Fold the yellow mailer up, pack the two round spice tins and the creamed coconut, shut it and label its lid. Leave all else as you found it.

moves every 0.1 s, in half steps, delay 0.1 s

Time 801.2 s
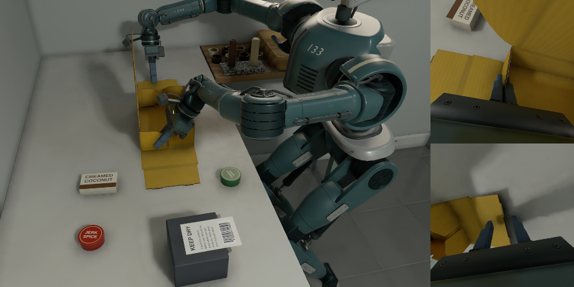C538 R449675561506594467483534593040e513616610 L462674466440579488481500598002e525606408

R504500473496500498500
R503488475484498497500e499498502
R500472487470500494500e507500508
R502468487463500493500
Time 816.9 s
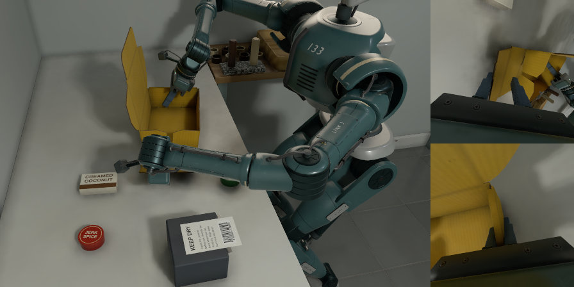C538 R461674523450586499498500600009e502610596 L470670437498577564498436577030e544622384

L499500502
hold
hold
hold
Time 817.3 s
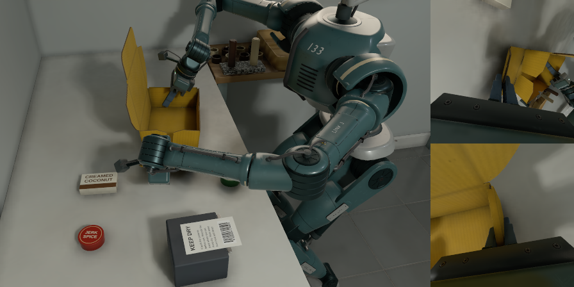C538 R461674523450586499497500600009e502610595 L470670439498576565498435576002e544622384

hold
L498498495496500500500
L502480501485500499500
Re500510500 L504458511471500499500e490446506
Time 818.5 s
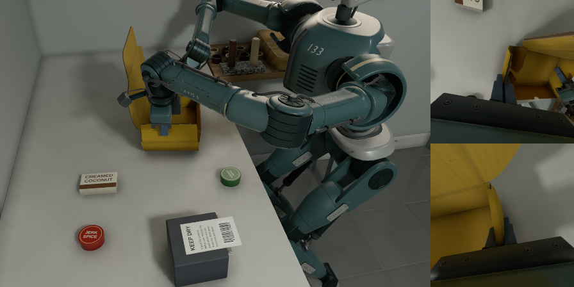C538 R461674523449586497497501600009e502610596 L470651454499598519496481598002e531597401

L500494536485502499500
L502500514
hold
hold
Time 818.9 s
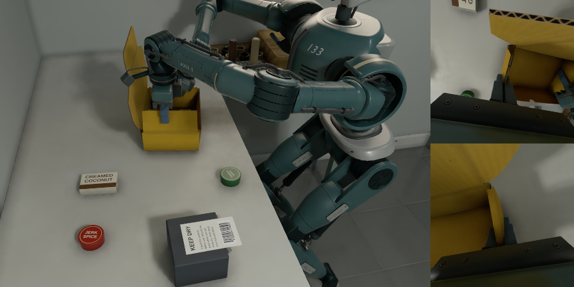C538 R461674523449586497496501600009e502610596 L470649460499600508495492600002e528594407

L500500496501502498540
L502496483505502498540
L502490454518502500540
L503490426532500502540
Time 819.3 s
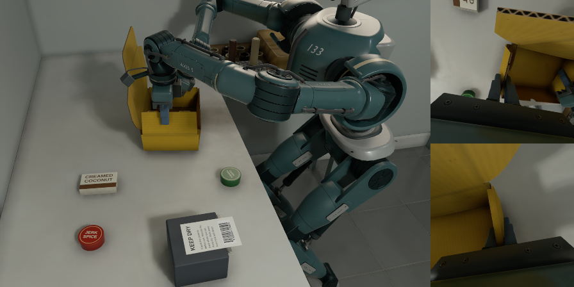C538 R461674523450586498497501600009e502610596 L471648457500599511496489599018e531595402

L503498415539500501532
L502508417539500501500e552542430
L501522420538500500500e548544443
L502534423538500500500e542548454
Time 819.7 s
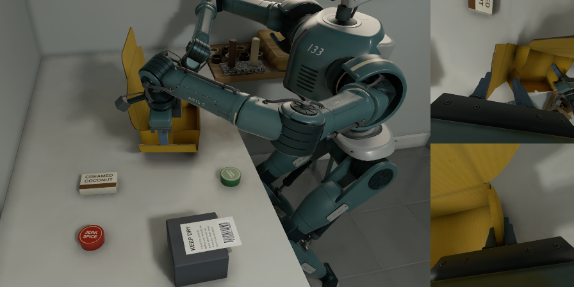C538 R461674523450586499498500600009e502610596 L472648439498592538496462592054e542604386

L501552434537500502500
L500566449537500502500
L498576486535500501500
L498574523529500501500
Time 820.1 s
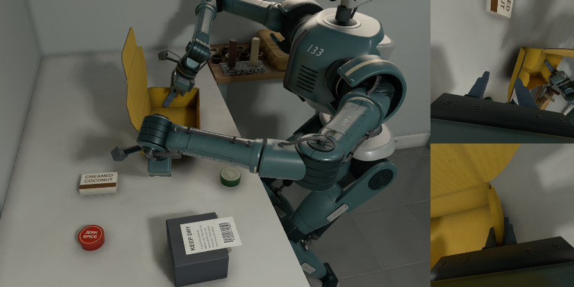C538 R461674523450586499498500600009e502610596 L472660426497578563496437578055e548618380

L496536554518500500500
L497496572508500502500
L497482576e487490509
L497486576e477488516
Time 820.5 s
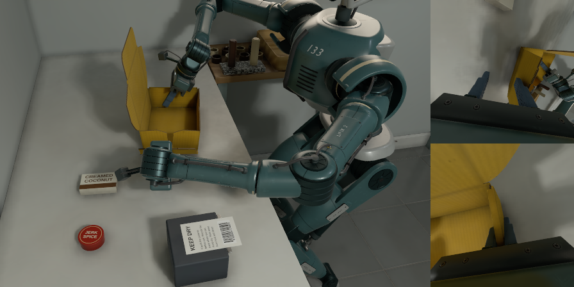C538 R461674523450586499498500600009e502610596 L472666438497569572497428569054e546621382

L496496573501500498500e479492516
L497506572e478498518
L496500567e477502520
L497488565e477494520
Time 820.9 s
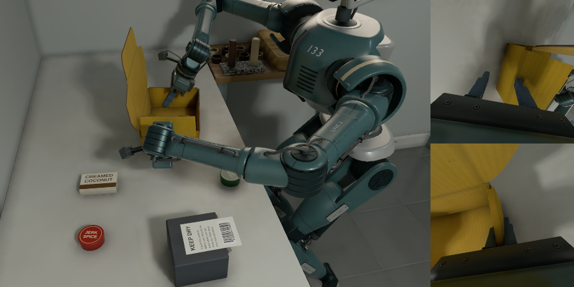C538 R461674523450586499498500600009e502610595 L471665454497569572497428569054e541621386

L497488561494498504500
L497492561488494506500
L500502560482494509500
L502510556477494511500
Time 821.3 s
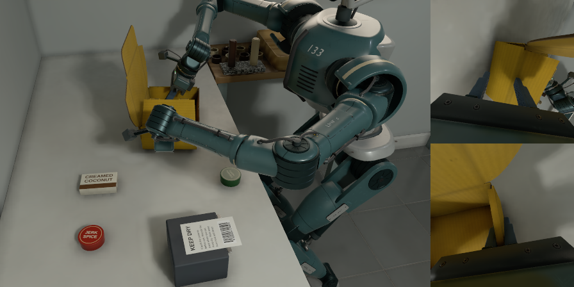C538 R461674525450586498498502600009e504611598 L470662463491574567496433574052e538616388

L503516548472492513500
L498514514466488515500
L499514502466488515500
L497516501466490515500
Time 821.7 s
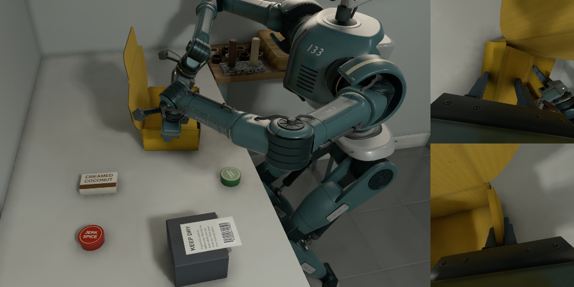C538 R461674524450586499497500600009e503610596 L470664471479585548497450587055e535606393

L499526502464492514500e482452533
L498538504463494511500
L498552504462494510500
L498568504458496509500
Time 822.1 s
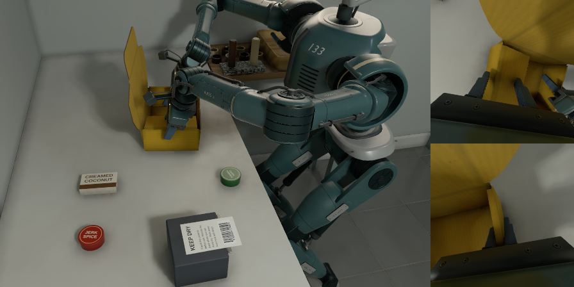C538 R461674524450586499497500600009e502610596 L470663470465590526497471596054e533596399

R496506500501500498500 L496506500508502493500
L493508501510500494500
hold
hold
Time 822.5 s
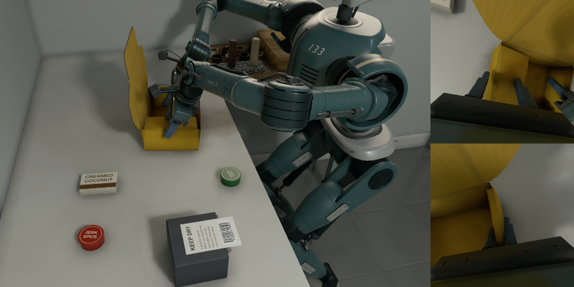C538 R461674524450587499497499600009e503610596 L470662471462589524497473596055e533596398

L498504499
hold
hold
hold
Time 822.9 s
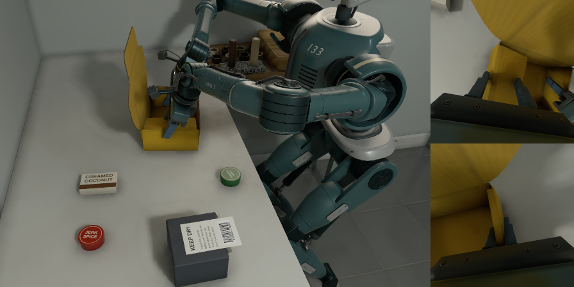C538 R461674524450587499497500600009e502610596 L469663471462590522497475597055e533596399

hold
hold
hold
L503494499505500498500
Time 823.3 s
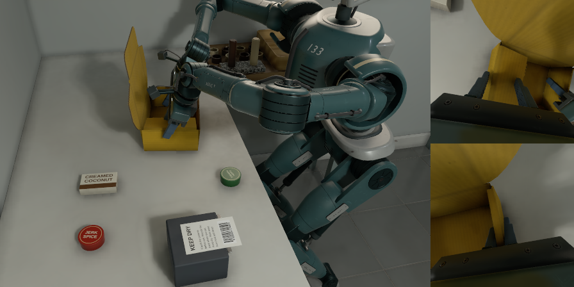C538 R461674524450587499497499600009e502610596 L469663471462590522497475597055e533595399

L505486498510498498500
hold
L499502502
L498516504496502498500
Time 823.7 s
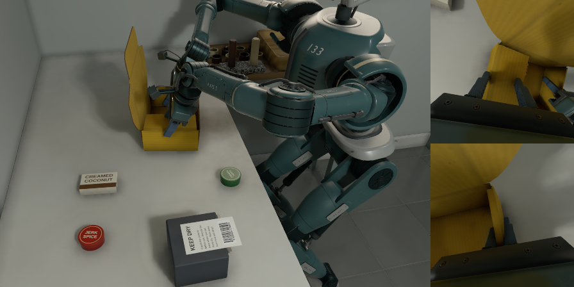C538 R461674524450587499497499600009e502610596 L470661470463589526495471595055e534596397

L499526502492500498500
L499528502491500500500
L500524500491500500500e490494515
L500516500494500499500
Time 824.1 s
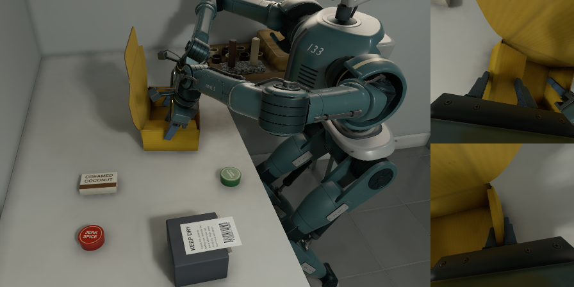C538 R461674524450587499497499600009e502610596 L470665471463590521496475597055e532596400

hold
L498504499
hold
hold
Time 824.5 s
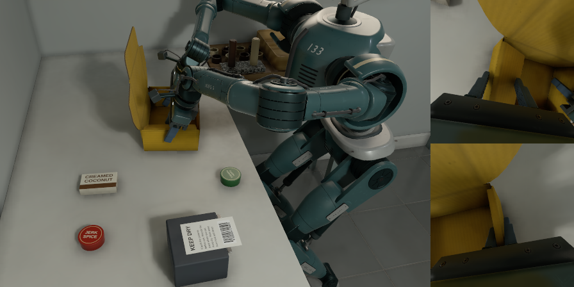C538 R461674524450587499497499600009e502610596 L470667471463591520496477597055e532596401

L500510500494500499500
L498520499487500500500
L497524501486500502500
L499520502488500503500
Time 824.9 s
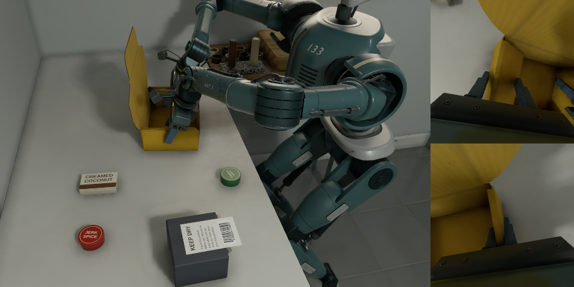C538 R461674524450587499497499600009e502610596 L470669471463592514496483598055e529595404

L500512500
hold
hold
L499520497483498503500
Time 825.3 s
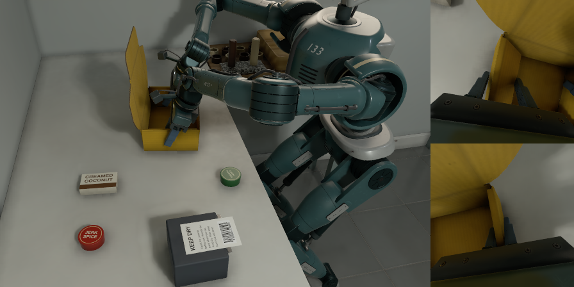C538 R461674524450587499497499600009e502610596 L470671471462592510496487599055e529595405

L499534497471498506500
L500524500478500505500
hold
hold
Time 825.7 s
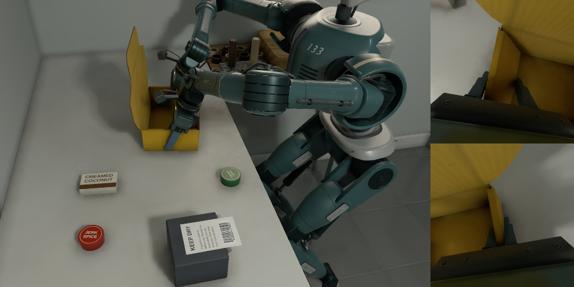C538 R461674524450587499497500600009e502610596 L470675471459591497496501600055e525595412

L500502487500500500460
L500502473498500499460
L500500473498500499460
L501498480500500500460
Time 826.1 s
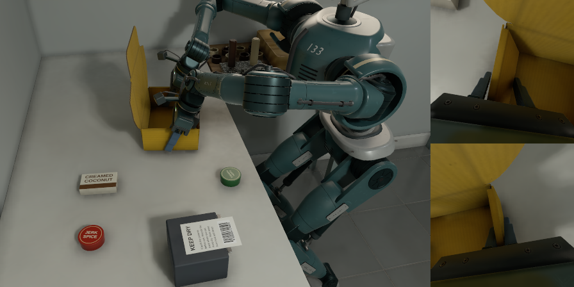C538 R461674524450587498497501600009e502610596 L470676468460591496496502600039e527595409

L499498488502500501465
L499500488503498499500
L498500495504500502500
L499498502504500502500
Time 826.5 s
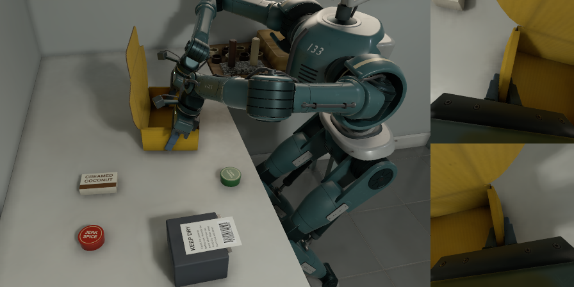C538 R461674524451587498497500600009e502610596 L470676465460592498495500600009e528596407

L499494502
hold
hold
hold
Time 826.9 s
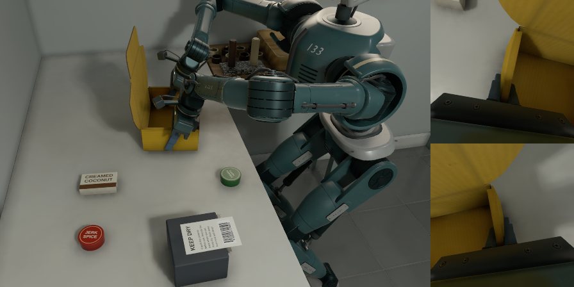C538 R461674524450587498497500600009e502610596 L470676465460592497495501600008e527595407

hold
hold
L499496502
L500494500
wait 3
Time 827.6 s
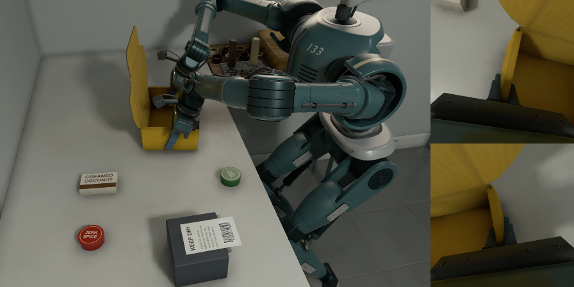C538 R461674524450587498497500600009e502610596 L470675465460591497495501600009e527595407

L501506503505502509507e503500493
L501514503503502517500
L500520500499500521500
R498508504 L503526499497500521507
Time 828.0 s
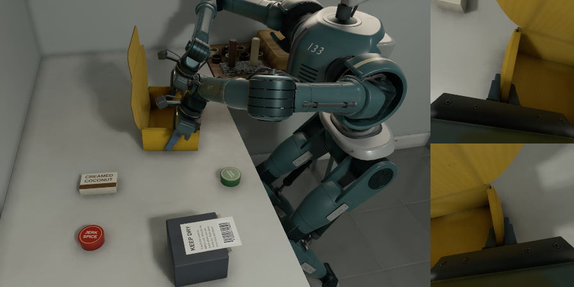C538 R461674524450587499497500600009e502609596 L470676466452588497495500600009e528595407

L507528499
L509530500497500507500
hold
hold
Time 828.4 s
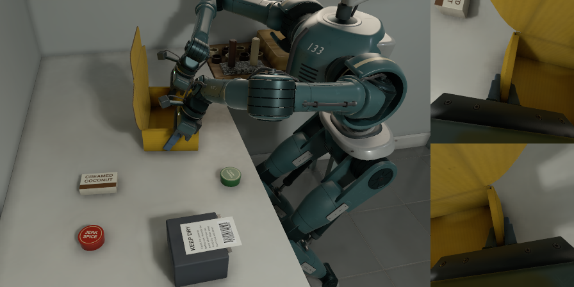C538 R461674524451587499496500600009e502610596 L469676466450586496495501600009e527595407

R495496506501500498519 L505510498496500503519
R494488508501500494500 L502492496496500500500e502488505
R497482505501500494500 L493482497e503486504
R504476502 L498474499e506480501
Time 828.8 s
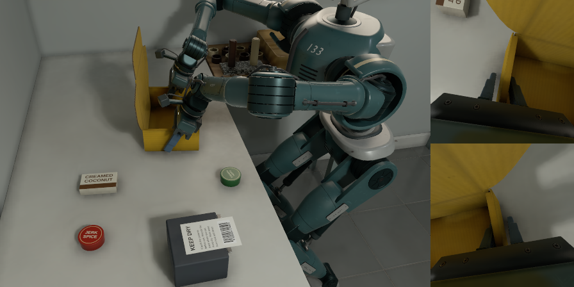C538 R461672525454589499496500600028e503608597 L469674465451587495495503600028e528593408

R525460503501498498500 L518456500501500498500
R546442507500498496500 L536436500502500492500
R555424511501500489500 L545420495502500487500
R552416516502500483500 L548416488502500481500
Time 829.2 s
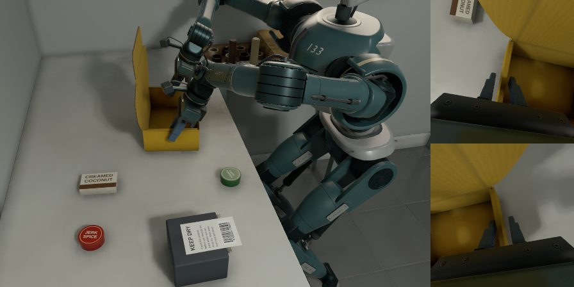C538 R469660526458591498495500600028e506603600 L476661465455589496495502600028e533585404

R551414523502500477500 L552416481502500477500
R554414531501500474500 L556416476501502474500e543462474
R557414534502500472500 L560418473500502473500
R554420535502500472500 L558424472501500474500
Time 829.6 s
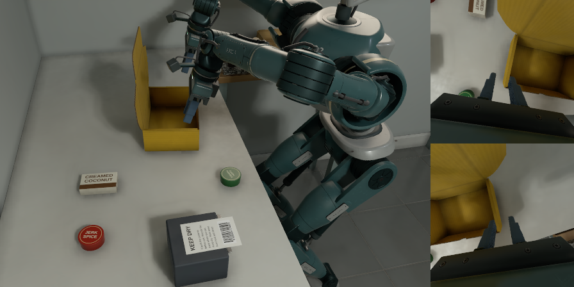C538 R481641532475597499494500600028e512596605 L488642460472596497496502600028e543578398

R534452521502500483500 L537456482502500483500
R512484508 L512486494499500493500
hold
R497500501501502498500 L500502500
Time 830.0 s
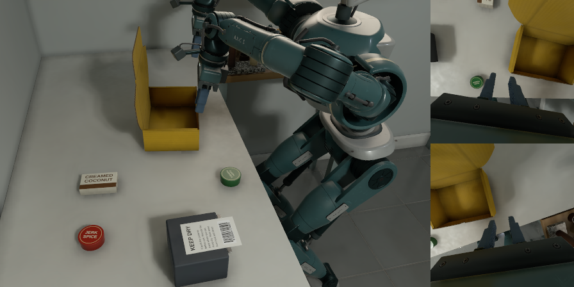C538 R486634535482598499494500600028e514595607 L492636458479598497496502600028e545576397

hold
hold
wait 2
R501500498 L498502499
R501498498
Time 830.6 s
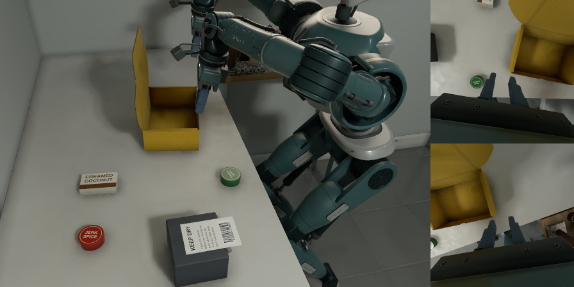C538 R486634535483598499495500600028e513594606 L492636458479598497495502600028e545576397

L500502500
hold
hold
hold
B499503497
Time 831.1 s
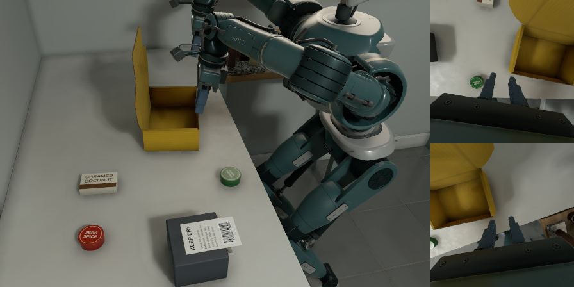C538 R486634535483598499495500600028e513594606 L492637458479598497495502600028e545576397

B496509489
B493517478
B491523470
B491523470
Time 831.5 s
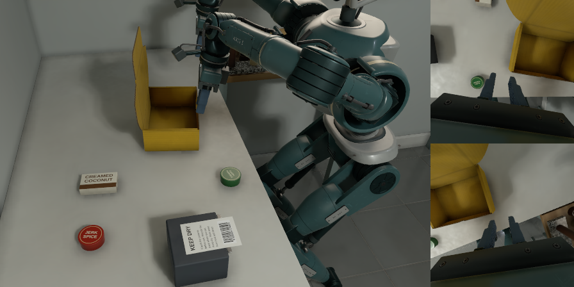C538 R492634536483598500501500600028e524594605 L494637458479598498501502600028e543576394

B493518476
B497509487
hold
hold
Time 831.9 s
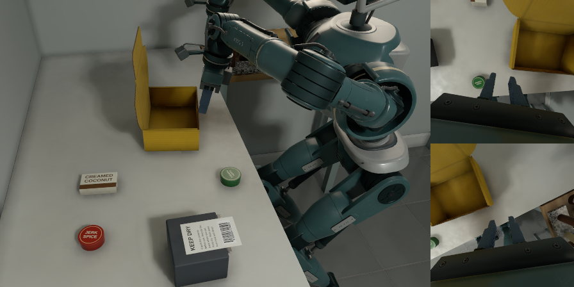C538 R496634536483598501505500600028e531594603 L495637458479598499506502600028e541576392

hold
hold
hold
L480516464500492504540
L461532425502484510540
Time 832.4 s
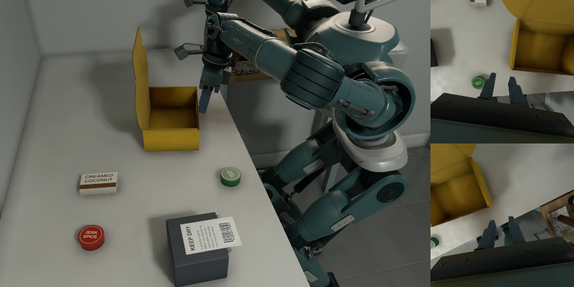C538 R496634536483598501505500600028e531594604 L494637457479598499505502600028e542578390

L454538411503480512540
L452538415500480513540e524526459
L450534416500480513500e521524466
L445528416501480512500e517526470
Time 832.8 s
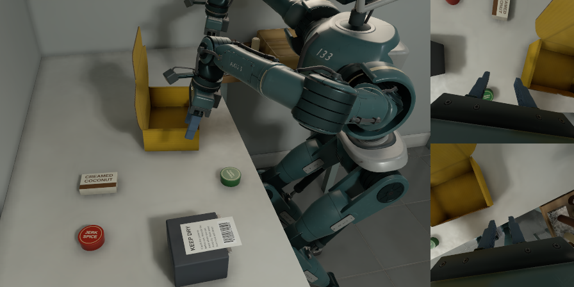C538 R496634536483598501505500600028e531594604 L484645438470595496490501600062e547584380

L440522418500486509500e510524478
L435518424499492506500
L429512426497494505500
L428508428497494505500
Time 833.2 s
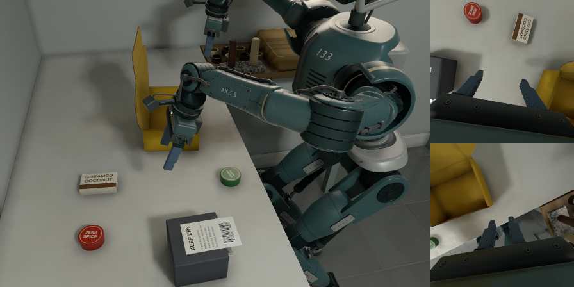C538 R496634536483598501505500600028e531594604 L470650420465593493481500598080e547590377

L427506429499494506500
L425506430499494506500e479514512
L426506429497494505500e473512518
L426506429497494505500e469516523
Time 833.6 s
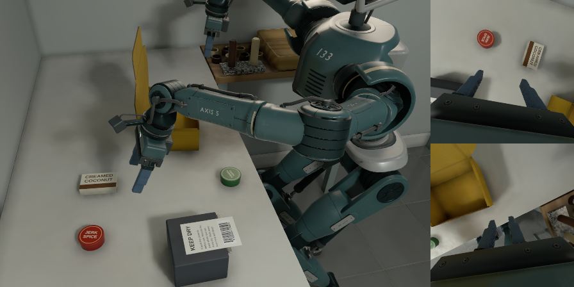C538 R496634536483598501505500600028e531594604 L454652404462592491476500597080e542593379

L426508429499494506500
L426512433499494506500
L438530444500494504500
L455546460498496504500
